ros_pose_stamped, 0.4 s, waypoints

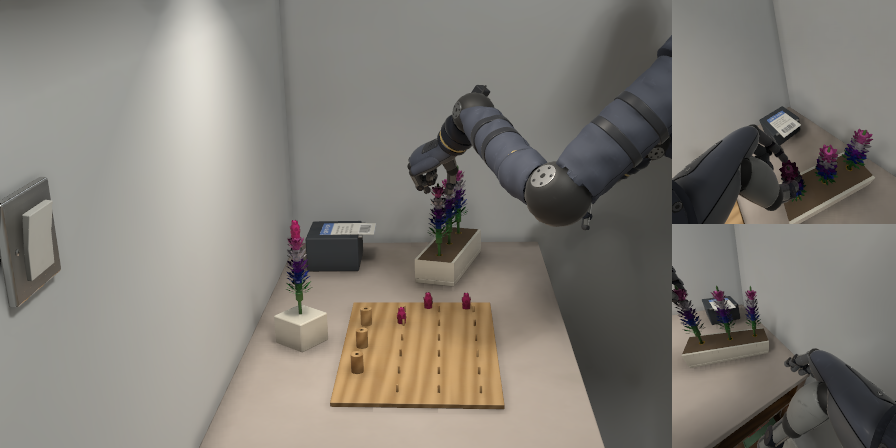R 335 -147 104, 34 37 -86, 78 -63 3, 96, tips 15 -12 123, 21 106 124, 4 106 125, -13 107 122, -28 104 102. L 561 5 192, -3 -43 -90, -100 7 0, 17, tips 15 -24 124, 15 -68 125, 7 -44 66, -10 -42 59, -22 -40 54. Camera 115 1602 652, 36 -88 -30, -93 -37 -5
right_pose: {position: {x: 0.3354, y: -0.1473, z: 0.1039}, orientation: {x: -0.870, y: -0.418, z: -0.240, w: 0.099}}
right_gripper: {position: 0.0960}
right_thumb: {thumb_x: 0.0150, thumb_y: -0.0121, thumb_z: 0.1231}
right_index: {index_x: 0.0211, index_y: 0.1057, index_z: 0.1242}
right_middle: {middle_x: 0.0040, middle_y: 0.1063, middle_z: 0.1253}
right_ring: {ring_x: -0.0125, ring_y: 0.1067, ring_z: 0.1216}
right_little: {little_x: -0.0282, little_y: 0.1044, little_z: 0.1022}
left_pose: {position: {x: 0.5609, y: 0.0053, z: 0.1915}, orientation: {x: 0.665, y: -0.714, z: 0.150, w: 0.161}}
left_gripper: {position: 0.0167}
left_thumb: {thumb_x: 0.0148, thumb_y: -0.0244, thumb_z: 0.1243}
left_index: {index_x: 0.0153, index_y: -0.0682, index_z: 0.1252}
left_middle: {middle_x: 0.0066, middle_y: -0.0440, middle_z: 0.0661}
left_ring: {ring_x: -0.0098, ring_y: -0.0418, ring_z: 0.0588}
left_little: {little_x: -0.0219, little_y: -0.0404, little_z: 0.0537}

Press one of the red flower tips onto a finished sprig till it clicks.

right_pose: {position: {x: 0.3355, y: -0.1469, z: 0.1040}, orientation: {x: -0.873, y: -0.412, z: -0.241, w: 0.098}}
right_thumb: {thumb_x: 0.0149, thumb_y: -0.0120, thumb_z: 0.1231}
right_index: {index_x: 0.0211, index_y: 0.1056, index_z: 0.1243}
left_pose: {position: {x: 0.5612, y: 0.0055, z: 0.2031}, orientation: {x: 0.667, y: -0.712, z: 0.153, w: 0.159}}
left_gripper: {position: 0.0161}
left_thumb: {thumb_x: 0.0150, thumb_y: -0.0249, thumb_z: 0.1240}
left_index: {index_x: 0.0153, index_y: -0.0679, index_z: 0.1251}
left_middle: {middle_x: 0.0066, middle_y: -0.0440, middle_z: 0.0662}
left_ring: {ring_x: -0.0099, ring_y: -0.0421, ring_z: 0.0581}
left_little: {little_x: -0.0216, little_y: -0.0404, little_z: 0.0538}
